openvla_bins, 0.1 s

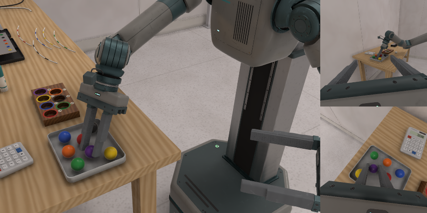R -184 112 849, -26 95 18, -84 -32 44, 34. L 180 102 625, -94 -14 31, 33 -60 73, 128. Camera 608, 1 -82 -57

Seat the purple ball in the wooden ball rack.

128 124 125 128 128 128 47 128 128 128 128 128 128 255
